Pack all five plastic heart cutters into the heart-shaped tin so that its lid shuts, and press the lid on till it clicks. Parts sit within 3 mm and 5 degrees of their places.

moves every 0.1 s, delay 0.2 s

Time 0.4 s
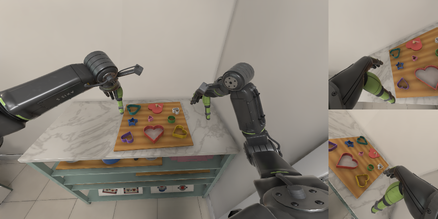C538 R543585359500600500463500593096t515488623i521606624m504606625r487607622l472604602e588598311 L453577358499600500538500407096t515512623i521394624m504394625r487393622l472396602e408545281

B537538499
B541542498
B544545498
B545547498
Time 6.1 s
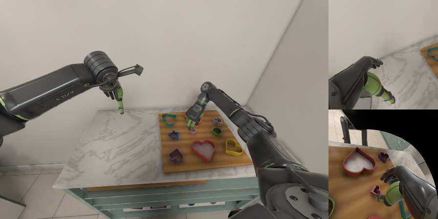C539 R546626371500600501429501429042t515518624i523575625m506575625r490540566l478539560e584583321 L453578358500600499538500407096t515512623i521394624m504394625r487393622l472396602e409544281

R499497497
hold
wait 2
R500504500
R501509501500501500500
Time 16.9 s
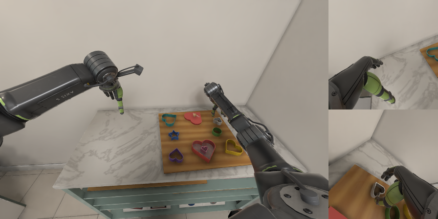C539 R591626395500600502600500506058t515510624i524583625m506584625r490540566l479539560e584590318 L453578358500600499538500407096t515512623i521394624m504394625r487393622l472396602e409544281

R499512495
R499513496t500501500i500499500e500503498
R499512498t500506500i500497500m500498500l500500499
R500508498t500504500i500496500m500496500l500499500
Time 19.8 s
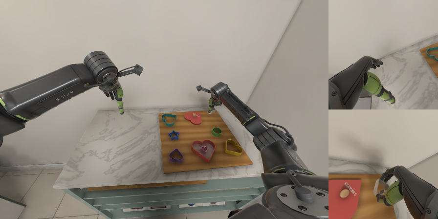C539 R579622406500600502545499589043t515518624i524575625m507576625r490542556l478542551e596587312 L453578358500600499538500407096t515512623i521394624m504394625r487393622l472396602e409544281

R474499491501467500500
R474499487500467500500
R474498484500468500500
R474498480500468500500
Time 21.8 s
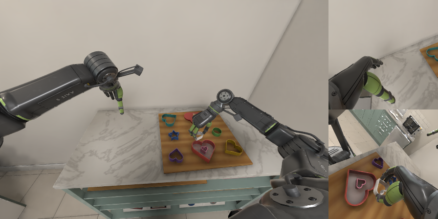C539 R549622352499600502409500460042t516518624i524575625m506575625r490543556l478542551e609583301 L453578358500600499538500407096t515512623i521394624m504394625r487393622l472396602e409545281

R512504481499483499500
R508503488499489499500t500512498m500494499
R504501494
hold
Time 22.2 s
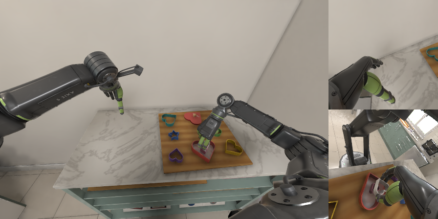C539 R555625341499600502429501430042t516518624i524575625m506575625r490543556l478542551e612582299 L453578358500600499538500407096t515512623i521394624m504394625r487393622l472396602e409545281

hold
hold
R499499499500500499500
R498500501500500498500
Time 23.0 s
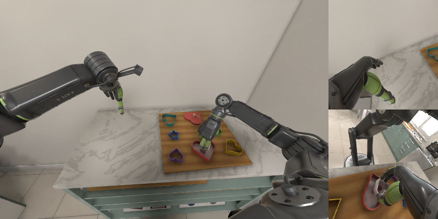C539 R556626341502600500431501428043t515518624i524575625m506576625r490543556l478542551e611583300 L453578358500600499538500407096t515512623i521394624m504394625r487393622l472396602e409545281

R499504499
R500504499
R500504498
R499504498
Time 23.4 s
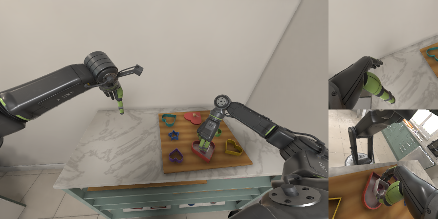C539 R556628341503600500431502428043t515518624i524575625m506576625r490543556l478542551e610584300 L453578358500600499538500407096t515512623i521394624m504394625r487393622l472396602e409545281

R499504498
R499504498
R499504498
R499504498t499512498
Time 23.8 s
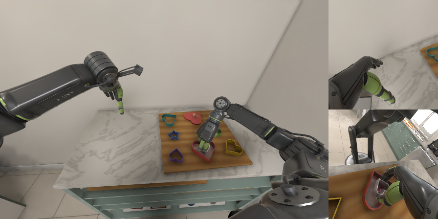C539 R556630341503600500431502428043t515518624i524575625m506576625r490543556l478542551e610584300 L453578358500600499538500407096t515512623i521394624m504394625r487393622l472396602e409545281

R499504498t499508499i499496500m500496499
Rt500502500i500499500m500499500
R500500499t501499500i500501500m500501500
Rt501497500i500503500m500503500
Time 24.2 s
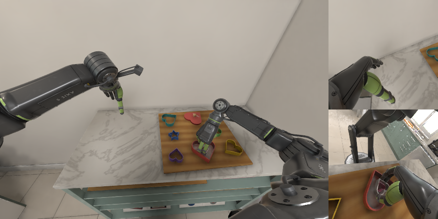C539 R556633341503600500431502428043t514518624i524576626m506576625r490543556l478542551e610585300 L453578358500600499538500407096t515512623i521394624m504394625r487393622l472396602e409545281

hold
hold
Rr500500503l500499503
Rr500499504
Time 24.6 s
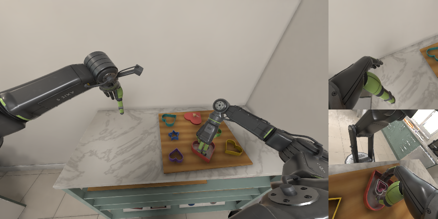C539 R556633341503600500431502428049t515515624i524578626m506579626r490543556l478542551e609585300 L453578358500600499538500407096t515512623i521394624m504394625r487393622l472396602e409545281

Rr500498507l501498506
hold
Rr500500503l500500503
R499497498r500500502l500500502
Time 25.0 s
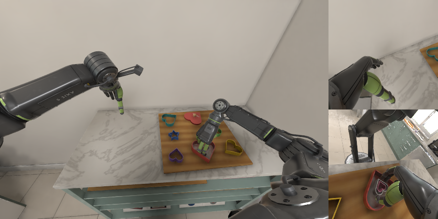C539 R556633341503600500431502428049t515515624i524579626m506579626r490541562l479540556e609585300 L453578358500600499538500407096t515512623i521394624m504394625r487393622l472396602e409545281

R499490498r500500502l500500502
R499482499500501500500t500493500i500507500m500507500
R494479499500504500500t500492500i500508500m500508500r500500501
R488481499500508500500
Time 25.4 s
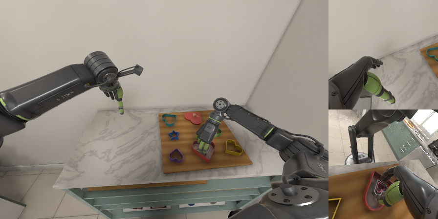C539 R556630341503600500431502428050t515514624i524579626m506579626r490541565l478539559e610585300 L453578358500600499538500407096t515512623i521394624m504394625r487393622l472396602e409545281

R478487499500515500500
R470493499500523500500
R464497500500529500500
R461498502500532500500
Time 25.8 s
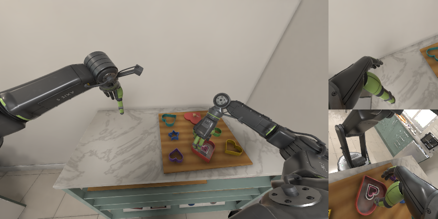C539 R549624341503600499419502441065t515507624i524586626m506587626r490541565l478539559e610584300 L453578358500600499538500407096t515512623i521394624m504394625r487393622l472396602e409545281

R462498504501534500500
R466499505501534500500
R470499505501534501500e499502500
R474499505501534501500
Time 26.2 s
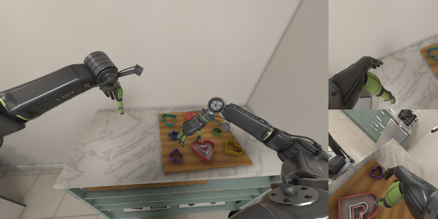C539 R533623343503600498401503485065t515507624i524586626m506587626r490541565l478539559e609586300 L453578358500600499538500407096t515512623i521394624m504394625r487393622l472396602e409545281

R478499505501534500500
R481499504501534500500
R485499502501534500500
R489498500501535501500
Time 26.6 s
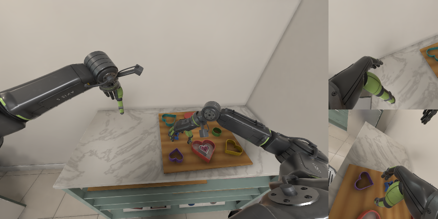C539 R524623345502600497404503529065t515507624i524586626m506587626r490541565l478539559e608587300 L453578358500600499538500407096t515512623i521394624m504394625r487393622l472396602e409544281

R492498498501535501500
R494499496501534500500
R497499493501534499500
R499499489501534499500
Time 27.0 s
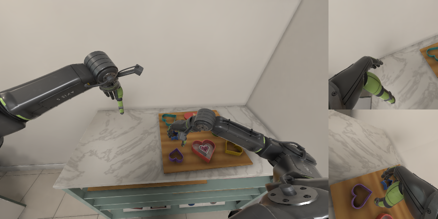C539 R518623346500600498436501577065t515507624i524586626m506587626r490541565l478539559e604593301 L453578358500600499538500407096t515512623i521394624m504394625r487393622l472396602e409544281

R500500485501534500500
R501503483501533500500
R502504482501529499500
R502505483500524499500
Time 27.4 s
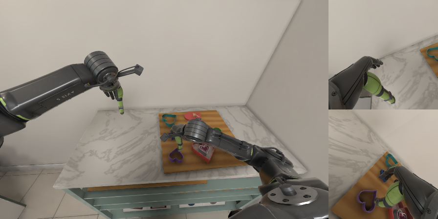C539 R518624341499600500482500598065t515507624i524586626m506587626r490541565l478539559e595602302 L454578358500600499538500407096t515512623i521394624m504394625r487393622l472396602e409544281

R501504487500516499500e487502508
R500503491500509499500e498488514
R501501495500505499500e501489510
hold
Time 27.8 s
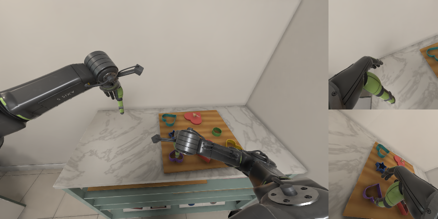C539 R519626335499600502513498599065t515507624i524586626m506587626r490541565l478539559e587608303 L454578358500600499538500407096t515512623i521394624m504394625r487393622l472396602e409544282

hold
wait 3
R499499499
hold
hold
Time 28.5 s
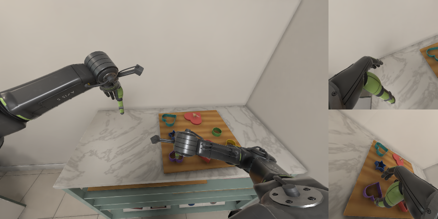C539 R519626335500600502516499599065t515507624i524586626m506587626r490541565l478539559e587606305 L454578358500600499538500407096t515512623i521394624m504394625r487393622l472396602e409545281

R497504498
R496509497500500499500
R497513496
R498514497t500502500
R499512498t500506500i500498500m500498500
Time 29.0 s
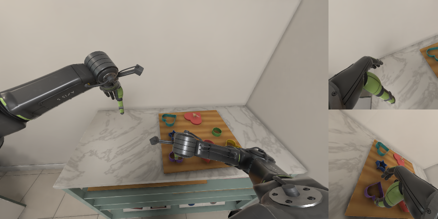C539 R518628335500600501516499599065t515507624i524586626m506587626r490541565l478539559e586607305 L454578358500600499538500407096t515512623i521394624m504394625r487393622l472396602e409545281

R500508499i500496500m500495500
R500504499500500500500t500505500i500496500
R499502499t500504500i500495500m500495500
Rt500504500i500495500m500495500
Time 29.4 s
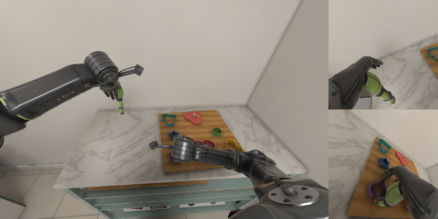C539 R518634334501600501516499599058t515511624i524584626m506585626r490541565l478539559e587608302 L454578358500600499538500407096t515512623i521394624m504394625r487393622l472396602e409545281

Rt500499500i500495500m500495500
Rt500502500i500499500m500499500
Rt500508499i499499499m500498499r500500499l501500499
Rt501513499i499497500m500497499r500500497l501500497
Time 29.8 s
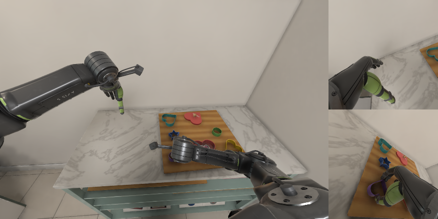C539 R518635334501600501516499599052t515513624i524580626m506580626r490541565l478539559e587608302 L454578358500600499538500407096t515512623i521394624m504394625r487393622l472396602e409545281

R500495499i499496500m500496499
R500490499t501512499i500493500m500493499r500500497l501500497
R499483499i500492499r500500497e496495509
R499479499l500500498e497487515
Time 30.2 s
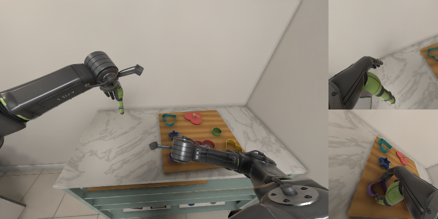C539 R518634334501600501516499599050t515516624i524580626m506580625r490541563l479540557e587608302 L454578358500600499538500407096t515512623i521394624m504394625r487393622l472396602e409545281

R498478501500497500500r500500497l500500498e499485515
R496480504500493500500
R492485507500486500500r500501497l500501498
R489489510500479500500
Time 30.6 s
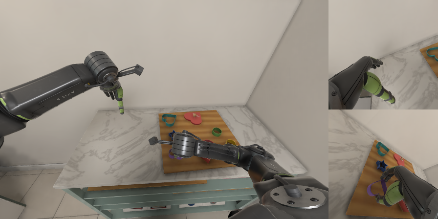C539 R518627335500600501514499599048t515516624i525579625m506578625r490540560l479540554e586604307 L454578358500600499538500407096t515512623i521394624m504394625r487393622l472396602e409544281

R487494511500473500500
R485498511500469500500r500501499l500501499
R485499509500468500500
R486499505500467500500
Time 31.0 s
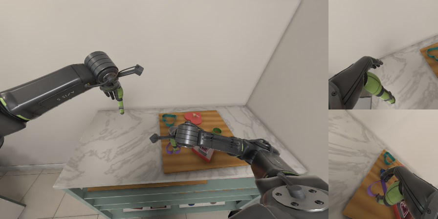C539 R513622339501600501485499599048t515515624i525579625m506578625r490541557l479541552e590598309 L454578358500600499538500407096t515512623i521394624m504394625r487393622l472396602e409545281

R487499502500467501500i498494499r499501499
R489499499500467501500
R492498496500468501500
R495499494500468501500
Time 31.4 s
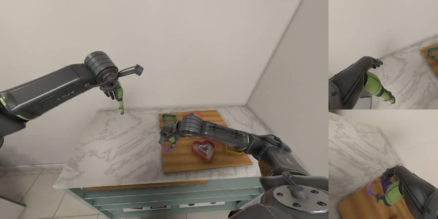C539 R507622342501600500440500580048t515515624i525579625m506578625r490542556l478541551e595593309 L454578358500600499538500407096t515512623i521394624m504394625r487393622l472396602e409545281

R498499492500467500500
R500499491500467500500
R504499489500468500500
R508499489500468500500
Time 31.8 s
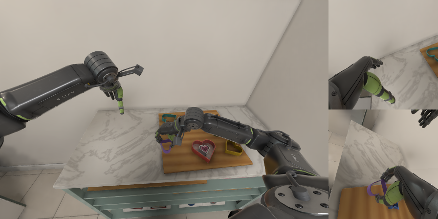C539 R505622341501600501412500548048t515515624i524579625m506578625r490543556l478541551e598588310 L454578358500600499538500407096t515512623i521394624m504394625r487393622l472396602e409545281

R511499488500467501500
R514499488500467500500
R518499489500467500500
R521499490500467500500
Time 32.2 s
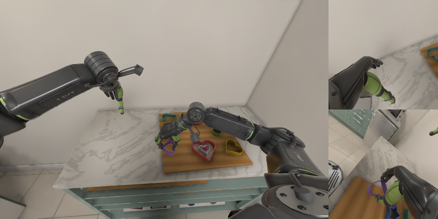C539 R508622336501600501400501495048t515515624i524579625m506578625r490543556l478541551e600585310 L454578358500600499538500407096t515512623i521394624m504394625r487393622l472396602e409544281

R525499491500468500500
R528499493500468499500
R531499495500467499500
R534500497499467499500
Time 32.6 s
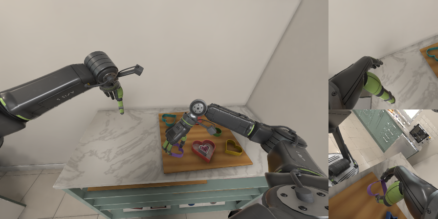C539 R517622332500600501414500448048t515515624i524579625m506578625r490543556l478541551e600584310 L454578358500600499538500407096t515512623i521394624m504394625r487393622l472396602e409544281

R536500500500467499500
R538500503500467499500
R539502506500467498500e501490504
R539505509500468498500e502483506
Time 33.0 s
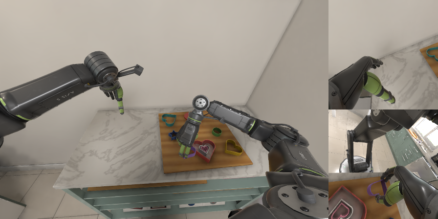C539 R532622331499600501449500414048t515515624i524579625m506578625r490543556l478541551e601583311 L454578358500600499538500407096t515512623i521394624m504394625r487393622l472396602e409545281

R536506511500472499500e503481505
R530505510500477499500t500512498m501495499e502484504
R521504507500483499500e500490503
R513502505501490499500e498496503
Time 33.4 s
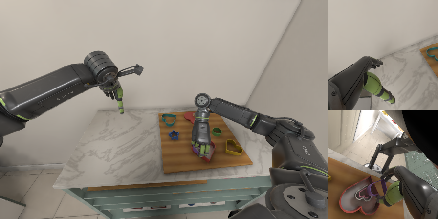C539 R548624335500600500493500400048t515515624i524579625m506578625r490543556l478541551e602576312 L453578358500600499538500407096t515512623i521394624m504394625r487393622l472396602e409544281

R506500502501495499500e499497502
hold
hold
hold
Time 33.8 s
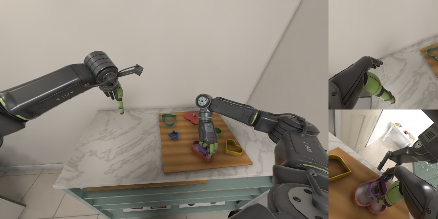C539 R555625337500600500510500401048t515516624i524579625m506578625r490543556l478541551e602573313 L453578358500600499538500407096t515512623i521394624m504394625r487393622l472396602e409544281

R499499499
R499500501500501500500
R499500503500501501500
R499501503501501502500e499495502
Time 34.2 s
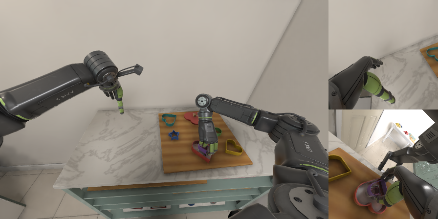C539 R555625338501600501510501401048t515516624i524579625m506578625r490543556l478541551e602573313 L453578358500600499538500407096t515512623i521394624m504394625r487393622l472396602e409544281

R499502502e500493502
R500503501e499499501
R500504499e499503500
R500504499e499503500
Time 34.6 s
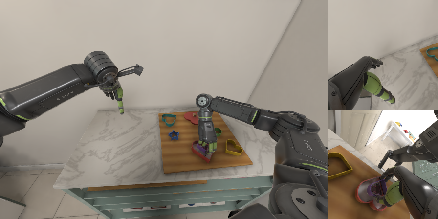C539 R555627339499600501509501400048t515516624i524579625m506578625r490543556l478541551e602571313 L453578358500600499538500407096t515512623i521394624m504394625r487393622l472396602e409544281

R499505499e499503500
R499504498e498502501
R499504497e499500501
R499503498t500508499i499496500m501497499
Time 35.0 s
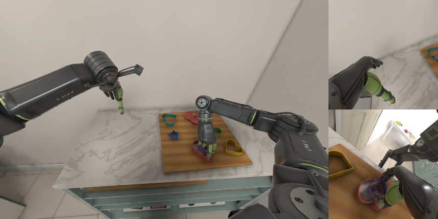C539 R555629340499600501509501400048t515516624i524579625m506578625r490543556l478541551e602572313 L453578358500600499538500407096t515512623i521394624m504394625r487393622l472396602e409544281

R499501498t500502500i500499500m500499500
Rt500498500i500501500m500501500
Rt500497500i500503500m500503500
hold
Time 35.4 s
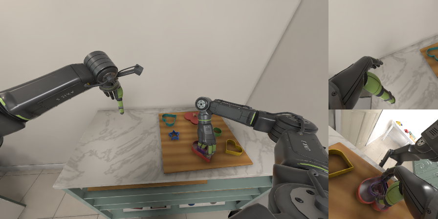C539 R555631339499600501509501400049t515515624i524579625m506579625r490543556l478541551e602572313 L453578358500600499538500407096t515512623i521394624m504394625r487393622l472396602e409544281

Rt500498500i500501500r500499502l500499502
Rr500499504l501497503
Rr501497505l501498505
Ri499500500r500499506
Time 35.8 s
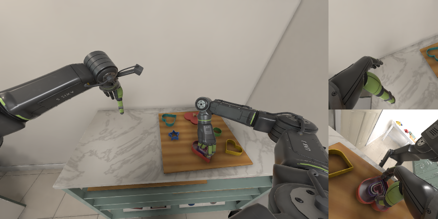C539 R555631339499600501509501400054t515512624i524582625m506582625r490542557l478541552e602572313 L453578358500600499538500407096t515512623i521394624m504394625r487393622l472396602e409544281

Rl500500503
Rr500501503
R500498499r500500502l500500502
R500494499r500500502
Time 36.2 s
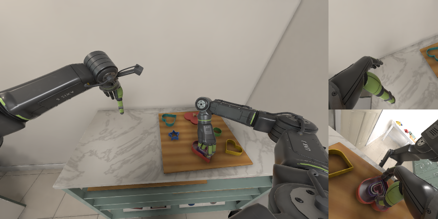C539 R555631339499600501509501400055t515512624i523582625m506582625r490540564l478539557e602572313 L453578358500600499538500407096t515512623i521394624m504394625r487393622l472396602e409544281

R500489499500501500500t500492500i500508500m500508500l501500502
R503484498500504500500t500488500i500513500m500512500
R508483497500509500500
R515487497500516500500i500505500
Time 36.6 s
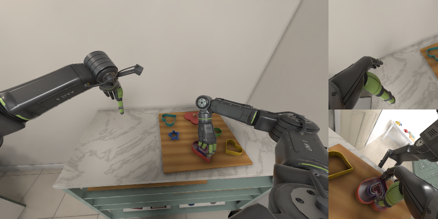C539 R555628339499600501508501400064t515508624i523586626m506586626r490540566l479539559e602572313 L453578358500600499538500407096t515512623i521394624m504394625r487393622l472396602e409544281

R521493497500522500500
R527497497499528500500
R531499499499532500500
R532499501500533500500
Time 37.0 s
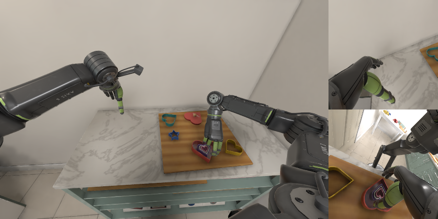C539 R563623338499600501481501402079t515500624i523594626m506594625r490540566l479539560e609568308 L454578358500600499538500407096t515512623i521394624m504394625r487393622l472396602e409544281

R533499503500533500500
R534501505499533500500
R533503505499531500500
R530504505500527500500
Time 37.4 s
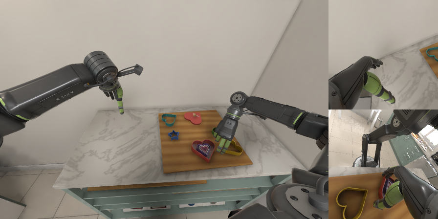C539 R577624340499600501436500423079t515500624i523594626m506594625r490540566l479539560e618562296 L453578358500600499538500407096t515512623i521394624m504394625r487393622l472396602e409544281

R525504505500522500500
R517504503500515500500
R510502501500509499500
R504500500
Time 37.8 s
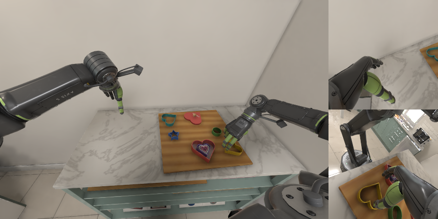C539 R588626342499600500413499450079t515500624i523594626m506594625r490540566l479539560e623557289 L453578358500600499538500407096t515512623i521394624m504394625r487393622l472396602e408545281

hold
hold
R500503499
R501508499501500501500
R500512499
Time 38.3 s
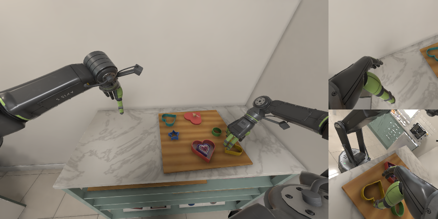C539 R591627343500600500410500457079t515500624i523594626m506594625r490540566l479539560e623556287 L453578358500600499538500407096t515512623i521394624m504394625r487393622l472396602e409545281

R500513498t500501500
R500511498t500505501i500498500m500498500r500500499l500500499
R499508499t500505500i500496500m500495500r500499500l500500499
R499504499i500496500l500501500
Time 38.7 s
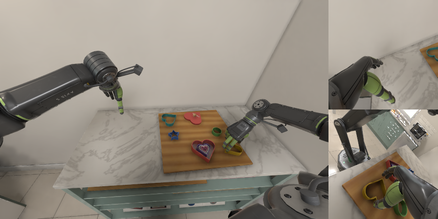C539 R592632343499600501410499457079t515500624i523594626m506594625r490540566l479539560e623557288 L453578358500600499538500407096t515512623i521394624m504394625r487393622l472396602e409545281

R500502498t500502500i500496500m500495500l500500501
R500500498t500504500i500496500m500495500
Ri500496500m500495500r500501500
Rt500499500i500495500m500499500
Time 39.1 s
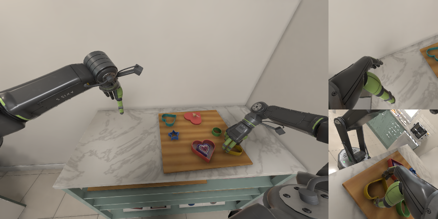C539 R592635343499600501410499457069t515505625i523590626m506588625r490540566l479539560e623558289 L453578358500600499538500407096t515512623i521394624m504394625r487393622l472396602e409544281

Rt500502500i500499500m500499500l500500499
R499498499t500508500i500498500m500497499r500500498l500500498
R499494499t501513500i500497500m500495499r500500497l501500497
R499489499i499496500r500500497
